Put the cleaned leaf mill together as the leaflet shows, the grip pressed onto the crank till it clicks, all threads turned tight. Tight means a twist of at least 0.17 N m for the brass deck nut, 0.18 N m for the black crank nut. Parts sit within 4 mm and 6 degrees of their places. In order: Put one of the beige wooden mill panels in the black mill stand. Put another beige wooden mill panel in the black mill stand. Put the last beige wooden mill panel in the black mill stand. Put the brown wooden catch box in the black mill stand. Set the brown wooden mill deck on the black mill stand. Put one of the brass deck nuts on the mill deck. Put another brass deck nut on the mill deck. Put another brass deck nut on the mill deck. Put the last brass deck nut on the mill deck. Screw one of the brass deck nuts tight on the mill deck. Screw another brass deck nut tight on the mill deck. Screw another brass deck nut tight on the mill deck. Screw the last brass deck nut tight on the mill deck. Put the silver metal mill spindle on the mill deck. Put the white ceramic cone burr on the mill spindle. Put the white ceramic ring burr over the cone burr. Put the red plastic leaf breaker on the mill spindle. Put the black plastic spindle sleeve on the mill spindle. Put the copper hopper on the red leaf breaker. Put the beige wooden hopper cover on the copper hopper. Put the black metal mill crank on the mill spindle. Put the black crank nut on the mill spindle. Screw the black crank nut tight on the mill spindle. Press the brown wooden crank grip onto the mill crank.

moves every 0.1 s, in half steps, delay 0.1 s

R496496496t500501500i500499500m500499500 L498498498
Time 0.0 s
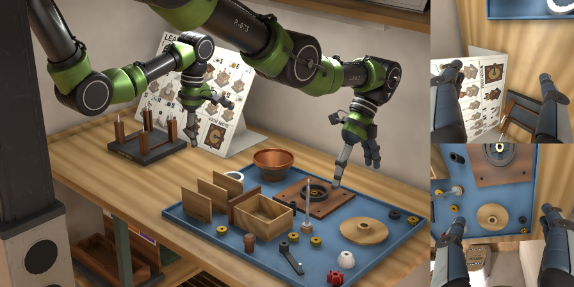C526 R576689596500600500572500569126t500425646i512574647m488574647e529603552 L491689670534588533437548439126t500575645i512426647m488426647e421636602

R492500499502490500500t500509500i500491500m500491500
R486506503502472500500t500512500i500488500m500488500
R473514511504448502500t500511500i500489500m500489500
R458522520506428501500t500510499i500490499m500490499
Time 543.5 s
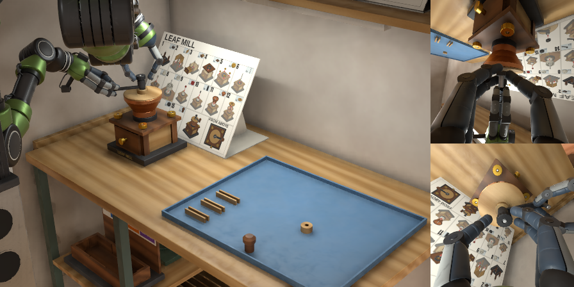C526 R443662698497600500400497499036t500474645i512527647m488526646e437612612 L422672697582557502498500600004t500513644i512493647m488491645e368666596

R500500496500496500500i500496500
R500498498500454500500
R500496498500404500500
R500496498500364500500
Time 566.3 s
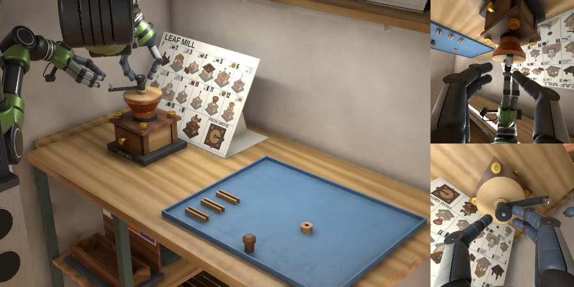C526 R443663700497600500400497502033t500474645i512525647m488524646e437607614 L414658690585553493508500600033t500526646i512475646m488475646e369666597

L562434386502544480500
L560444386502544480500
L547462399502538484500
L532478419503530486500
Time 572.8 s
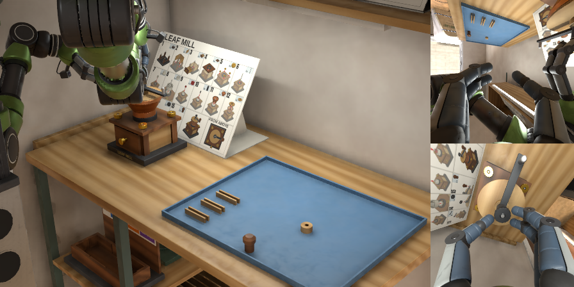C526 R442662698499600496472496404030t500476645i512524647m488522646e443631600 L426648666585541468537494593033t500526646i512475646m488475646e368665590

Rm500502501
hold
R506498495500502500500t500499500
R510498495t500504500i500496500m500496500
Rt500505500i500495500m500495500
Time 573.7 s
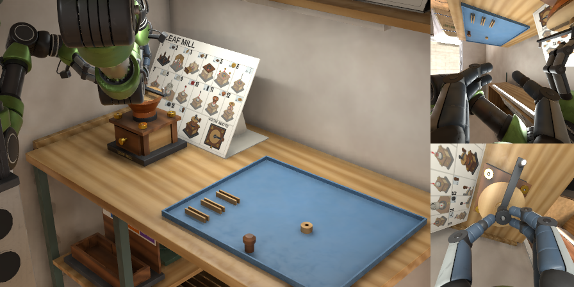C526 R444662698499600496471496404022t500480646i512519647m488518647e443631600 L426648666585541468537494593033t500526646i512475646m488475646e368665590

R502498496500568500500t500511496i500491497m500492497
R500498496500594500500t500515494i500489496m500489496
R500498496502606500500t500513495i500488496
R500498496502612498500t500513495i500487496m500489496
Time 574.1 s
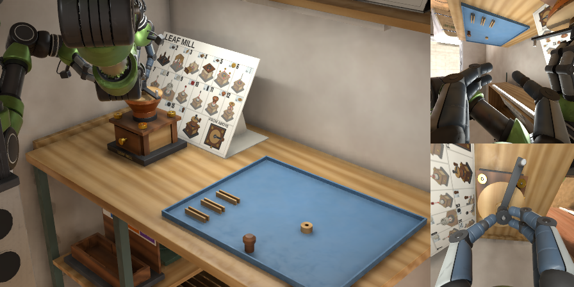C526 R444662698497600497435496424018t500483644i512519646m488517646e441628603 L426648666585541468537494593033t500526646i512475646m488475646e368665590

R502496496502608498500t500510496i500490497m500492497
R502496498502580498500t500503499i500497499m500497499
Rt500499500i500501500m500501500
Rt500498500i500502500m500503500
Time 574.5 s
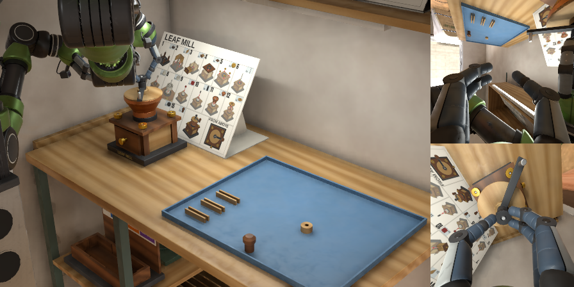C526 R444662698497600499407496462020t500481645i512519646m488518646e439621607 L426648666585541468537494593033t500526646i512475646m488475646e368665590

R502496496500502500500t500497500i500504500m500504500
R500498496500470500500t500496500i500504500m500504500
R500498496498434500500t500496500i500504500m500504500
R500500498500406500500t500496500i500502500m500503500
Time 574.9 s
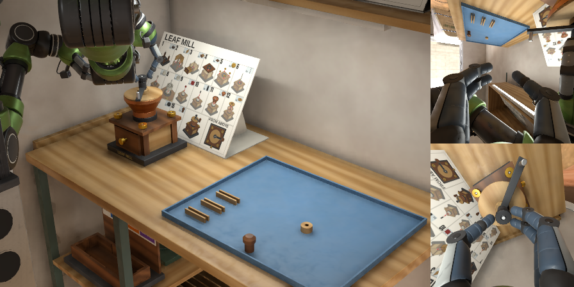C526 R444662698497600498412496453029t500477645i512524647m488522646e439623606 L426648666585541468537494593033t500526646i512475646m488475646e368665590

R500498498500398500500t500503500i500495500m500496500
R500498498502422500500t500504501i500495500m500496500
R500496498502452500500i500495500m500496500
Rt500504500i500495500m500496500
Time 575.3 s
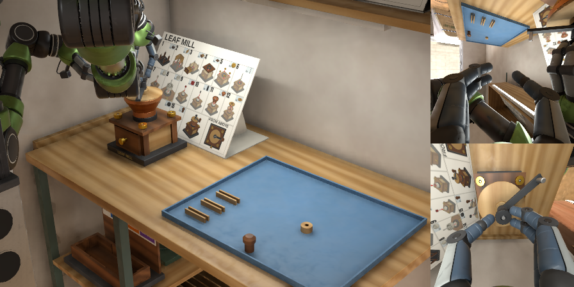C526 R444662698498600497441496419023t500479646i512520647m488519646e441629602 L426648666585541468537494593033t500526646i512475646m488475646e368665590

R500498498502500500500t500503499i500497500m500498500
R502498496500534500500t500508497i500494498m500494498
R502498496500568500500t500513494i500490496m500490496
R502498496500594500500t500514494i500489496m500489496
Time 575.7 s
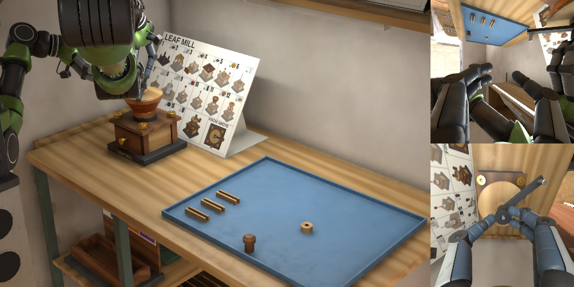C526 R444662698497600497433496426019t500482645i512518646m488518646e441628603 L426648666585541468537494593033t500526646i512475646m488475646e368665590

R502498496502608498500i500489496m500489496
R500496496502612498500
R501496494500608498500t500509497i500491497m500492497
R502496496500578498500t500503499i500497499m500497499
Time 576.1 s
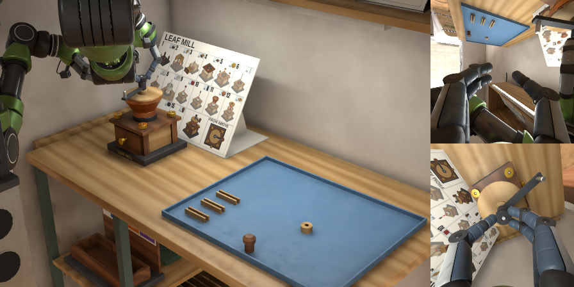C526 R443662698496600499403496475018t500483644i512518646m488517646e438618608 L426648666585541468537494593033t500526646i512475646m488475646e368665590

Rt500499500i500501500m500501500
R502496496500520498500t500498500i500502500m500503500
R502496496500502500500t500497500i500503500m500504500
R500496496500470500500t500497500i500504500m500504500
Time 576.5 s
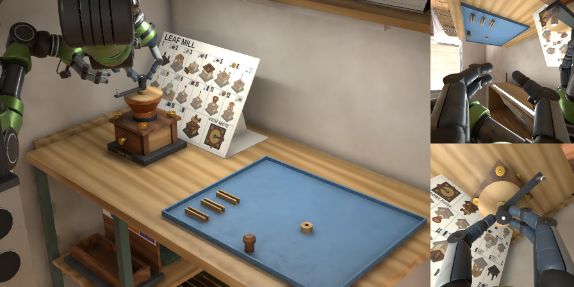C526 R444662698497600499400497494023t500480645i512520646m488520646e438614611 L426648666585541468537494593033t500526646i512475646m488475646e368665590

R500498498500434500500
R500500498500408500500t500498500i500503500
R500498498502394500500t500498500m500502500
R502498496502388500500t500498500
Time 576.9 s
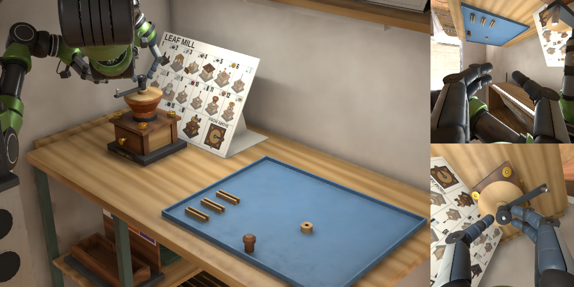C526 R444662698497600498410496456029t500477645i512524646m488523646e439622607 L426648666585541468537494593033t500526646i512475646m488475646e368665590

R502498496502392500500t500502501i500496500m500497501
R502498498502418500500t500503501
R500498498502450500500i500495500m500496500
R500498498502478500500t500505500i500495500m500495500
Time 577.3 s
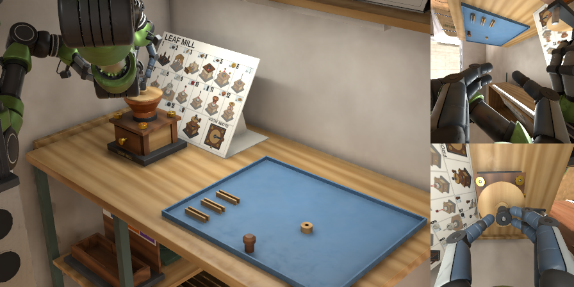C526 R444662698498600497441496419025t500479645i512520646m488521647e441629602 L426648666585541468537494593033t500526646i512475646m488475646e368665590

R500498498502500500500t500502500i500499500m500498500
R500498496500534500500t500505498i500497499m500496499
R502498496500568500500t500509496i500494498m500492497
R501498494500596500500t500514494i500490496m500488495
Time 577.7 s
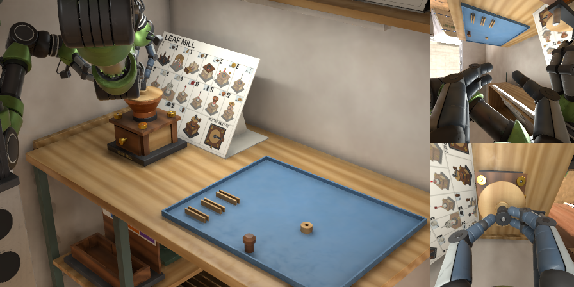C526 R444662698497600497433496426019t500482645i512517646m488519647e441628603 L426648666585541468537494593033t500526646i512475646m488475646e368665590

R502496496500608500500m500488496
R500496496500612498500i500491497m500487496
R502496496500608498500
R502496496500578496500
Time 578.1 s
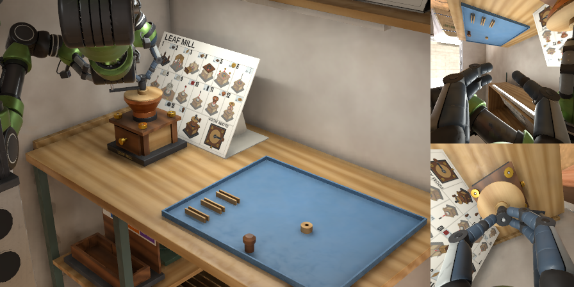C526 R444662698496600499402496482018t500483644i512516645m488519646e438618609 L426648666585541468537494593033t500526646i512475646m488475646e368665590

Rt500509497i500494498m500490497
R502496496502520498500t500503499i500498499m500497499
Rt500499500i500501500m500501500
Rt500498500i500502500m500502500
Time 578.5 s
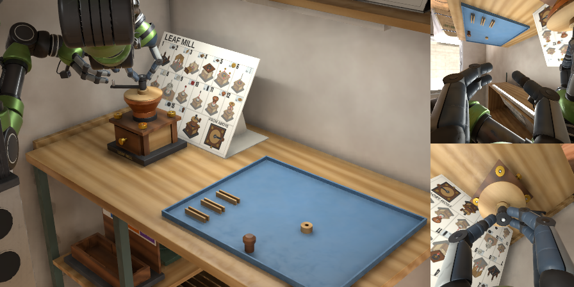C526 R444662698497600500400497495020t500481645i512517646m488519647e438614611 L426648666585541468537494593033t500526646i512475646m488475646e368665590

R500496496500500500500t500497500i500503500m500503500
R500498496500498500500t500497500i500504500m500504500
Rm500503500
Rt500497500i500504500
Rt500497501i500503501m500501500
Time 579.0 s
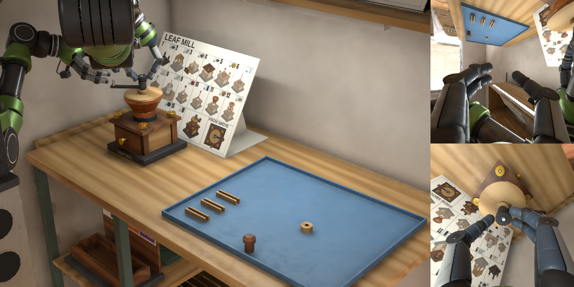C526 R444662698497600500400497495028t500477645i512521646m488524647e438614611 L426648666585541468537494593033t500526646i512475646m488475646e368665590

hold
Ri500502501
Rt500499500i500501500
R500498498
R502498500t500504500i500495500m500495500
R502496500500498500500t500505500
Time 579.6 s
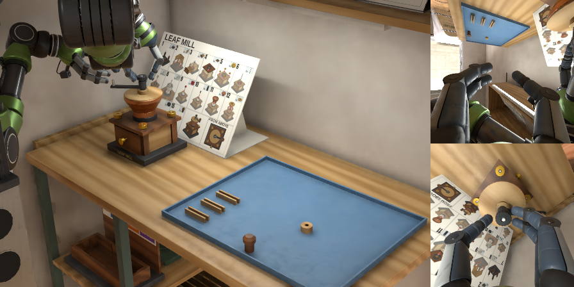C526 R444662698497600500400497494031t500475645i512523647m488523647e438614611 L426648666585541468537494593033t500526646i512475646m488475646e368665590

Ri500495500m500495500
Rt500505500i500495500m500495500
R500498496500496500500t500502500i500498500m500498500
R500498496500468500500t500506498i500495498m500494498
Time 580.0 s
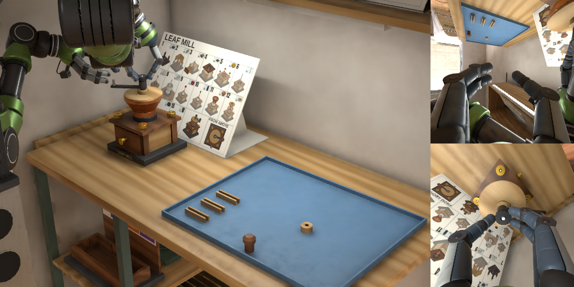C526 R444662698497600500400497493022t500480646i512518647m488519647e438613611 L426648666585541468537494593033t500526646i512475646m488475646e368665590

R500498498500436500500t500512495i500491496m500490496
R500498498500410500500t500514494i500489496m500488495
R500498498500396500500t500511496i500492498m500491497
R500496496502390500500t500509497
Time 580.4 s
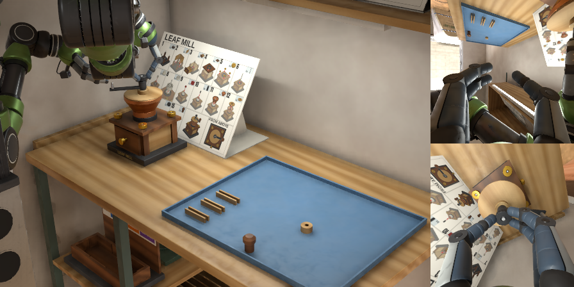C526 R444662698497600498410496456018t500482644i512517646m488518646e439621607 L426648666585541468537494593033t500526646i512475646m488475646e368665590

R500496496502394500500t500508498i500494499m500492498
R502496498502420500500t500503499i500498499m500497499
R502498498502452500500t500499500i500501500m500501500
Rt500498500i500502500m500502500
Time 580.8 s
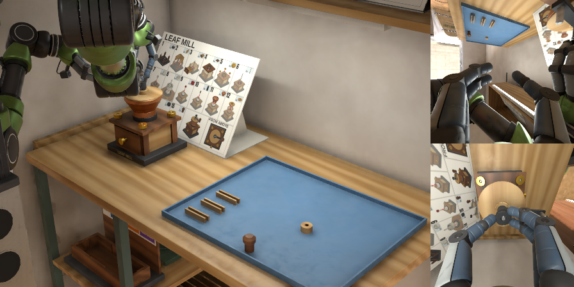C526 R444662698498600497441496420021t500481645i512518647m488519647e441628602 L426648666585541468537494593033t500526646i512475646m488475646e368665590

R500498496500500500500t500497500i500503500m500503500
R500498496500532500500t500496500i500504500m500504500
R500498496500566500500t500497500
R502498496500590500500i500503500
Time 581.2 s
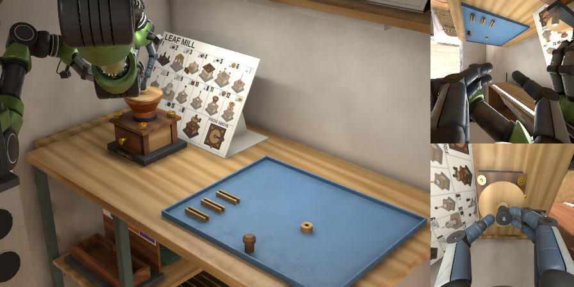C526 R444662698498600497432496426028t500477645i512521647m488523647e441627603 L426648666585541468537494593033t500526646i512475646m488475646e368665590

R502498496502596500500t500503501i500495500m500495500
R502496496502572498500i500495500
Rt500504500i500495500m500494500
R500498496500518498500t500501500i500499500m500499500
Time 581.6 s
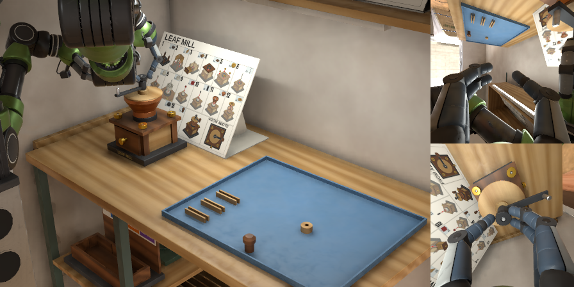C526 R444662698497600499408497460022t500480646i512518647m488519647e439621607 L426648666585541468537494593033t500526646i512475646m488475646e368665590

R500498496500502500500t500506497i500496498m500496498
R500498498500470500500t500512496i500492497m500491497
R500498498500436500500t500514494i500489496m500489496
R500496498500410500500m500489496
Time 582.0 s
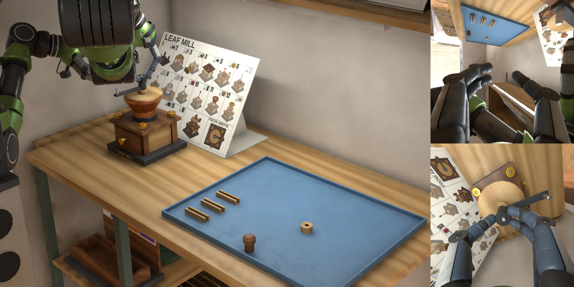C526 R444662698497600498416496446018t500483644i512517646m488518646e439623606 L426648666585541468537494593033t500526646i512475646m488475646e368665590

R500496498500396500500t500511496i500491497
R500496498502392500500t500508498i500492498m500491497
R500496498502394500500t500506498i500494498m500493498
R502496498502420500500t500502499i500498499m500498499
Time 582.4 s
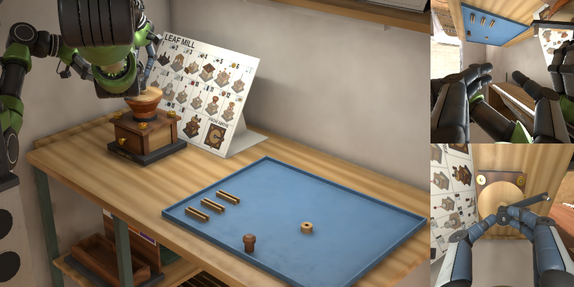C526 R443662698498600496452496412018t500482645i512517646m488518646e442629602 L426648666585541468537494593033t500526646i512475646m488475646e368665590

R502496498502452500500t500500499i500501500m500501500
Rt500499500i500502500m500502500
R500496498502500500500t500498500i500503500m500503500
R500498496500534500500t500496500i500504500m500504500
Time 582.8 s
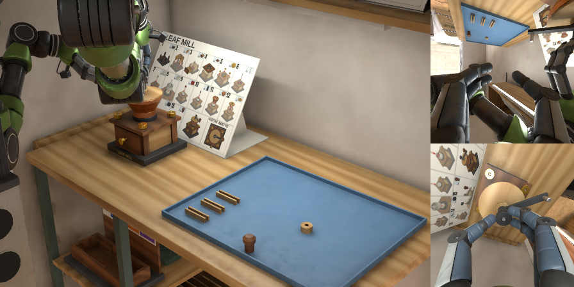C526 R444662698499600497471497404023t500480645i512519646m488521647e443631601 L426648666585541468537494593033t500526646i512475646m488475646e368665590

R500498496500568500500i500504500
R502498496500592500500t500498500
R502498496500604500500t500498500i500502500
R502498496502610500500t500498501i500502500m500501500
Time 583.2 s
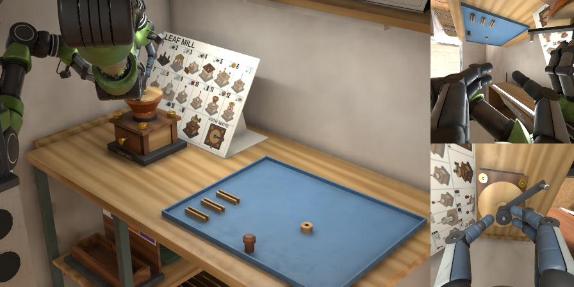C526 R444662698497600497435496424029t500477645i512523646m488524647e441628603 L426648666585541468537494593033t500526646i512475646m488475646e368665590

R502498496502606498500t500502501i500496500m500496500
R502498496502578498500t500503501m500495500
Rt500504500m500495500
Rt500505500i500495500m500495500
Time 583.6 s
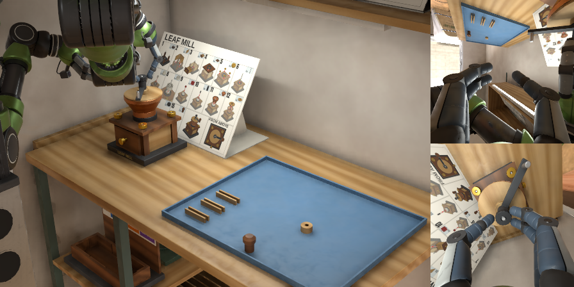C526 R444662698497600499408497461024t500479646i512520646m488520647e439621607 L426648666585541468537494593033t500526646i512475646m488475646e368665590

R500496496500502500500t500502500i500499500m500498500
R500496498500470500500t500507497i500495498m500495498
R500498498500436500500t500512495i500491497m500491497
R500498498500408500500t500514494i500489496m500489496
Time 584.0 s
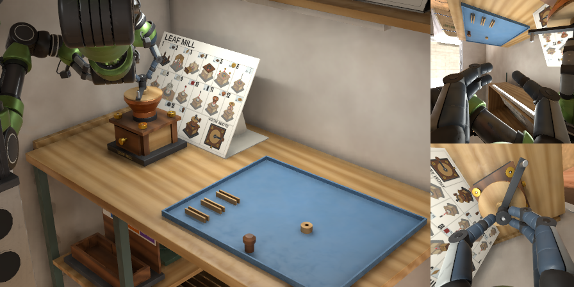C526 R444662698497600498413496452019t500482645i512518646m488518646e439623606 L426648666585541468537494593033t500526646i512475646m488475646e368665590

R500496498500396500500t500513495i500488496m500489496
R500496498502390500500
R500496498502394500500
R500496498502420500500
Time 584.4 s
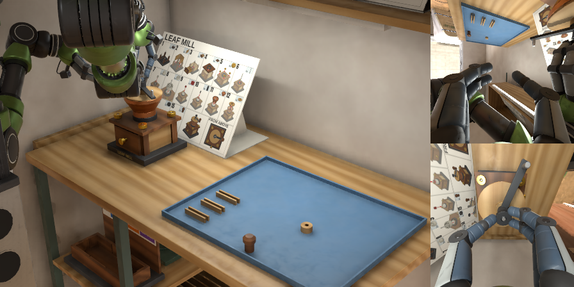C526 R444662698498600496452496412018t500483644i512518646m488517646e442629602 L426648666585541468537494593033t500526646i512475646m488475646e368665590

R500496498502452500500t500509497i500492497m500492497
Rt500503499i500497499m500497499
R500496498502494500500t500499500i500501500m500501500
Rt500498500i500502500m500502500
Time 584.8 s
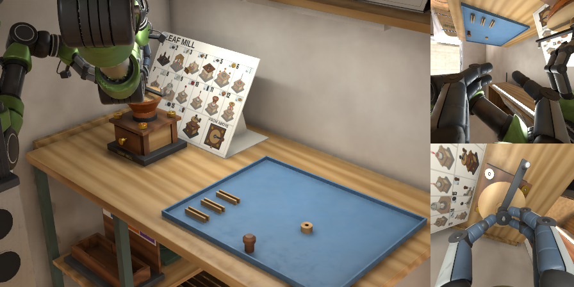C526 R444662698499600496471496404020t500481645i512519646m488518646e443631600 L426648666585541468537494593033t500526646i512475646m488475646e368665590

R500496496500500500500t500497500i500503500m500503500
Rt500497500i500504500m500504500
Rt500497500
Rt500497500i500503500m500503500
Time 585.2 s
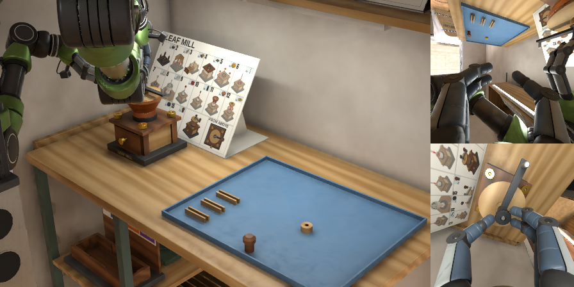C526 R444662698499600496471496404028t500477645i512523646m488522646e443631601 L426648666585541468537494593033t500526646i512475646m488475646e368665590

Rm500502500
Rt500498500
Rt500498501m500501500
R502496498
R502476498
R507458493502502500500t500497500i500503500m500503500
R532458473502510500500
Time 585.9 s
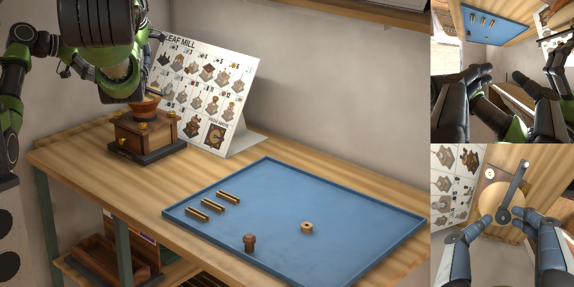C526 R444661698499600496471496404033t500474646i512524646m488524646e443630601 L426648666585541468537494593033t500526646i512475646m488475646e368665590

R561474446504520500500
R586502412504534500500
R598524384506544499500m500501500
R596540364506550499500
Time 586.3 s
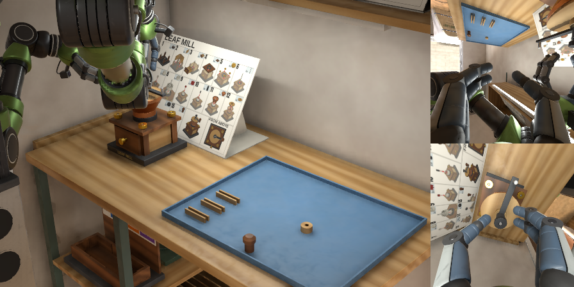C526 R453657691499600499461499408038t500472645i512527646m488527647e448639594 L426648666585541468537494593033t500526646i512475646m488475646e368665590

R591546353506556499500
R582548346504560498500
R577548342502562498500
R573548340502564496500
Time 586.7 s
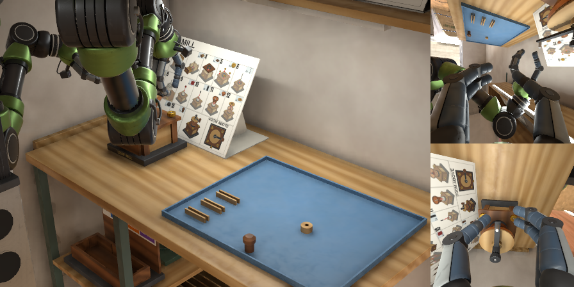C526 R467664669500600503436502424039t500471645i512527646m488527647e451653576 L426648666585541468537494593033t500526646i512475646m488475646e368665590

R571548339502566496500
R569548337502568498500
R569548337500570498500
R567546335500572498500
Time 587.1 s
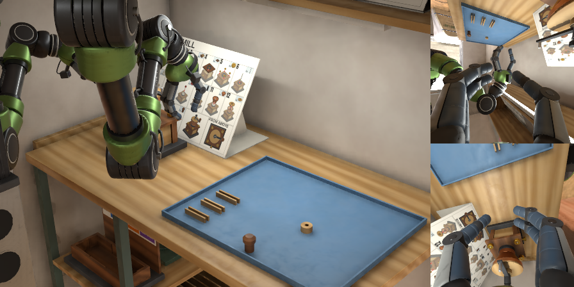C526 R478672644502600504413504450039t500471645i512527646m488527647e452661557 L426648666585541468537494593033t500526646i512475646m488475646e368666590

R567546335498572498500
R565546335498574500500
R565546335498574500500
R565546337498576502500
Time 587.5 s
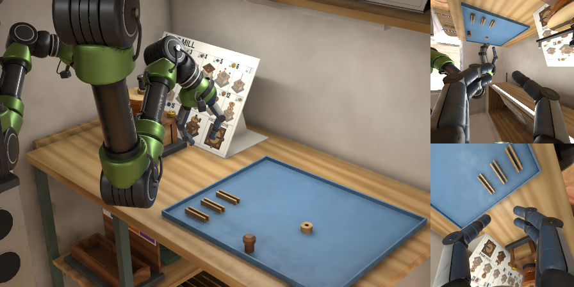C526 R488679619503600503401503487039t500471645i512527646m488527647e451666539 L426648666585541468537494593033t500526646i512475646m488475646e368666590

R565546337498576502500
R567546337496578504500
R567548337498578504500
R567548337499580506500
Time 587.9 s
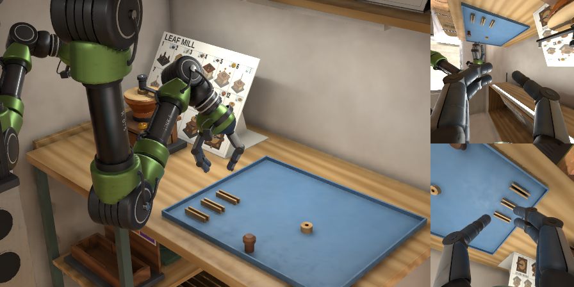C526 R499686594502600502404501527039t500471645i512527646m488527647e447667526 L426648666585541468537494593033t500526646i512475646m488475646e368666590

R565552341499580506500
R561552356501574508500
R555554376501566506500
R538556412500548504500
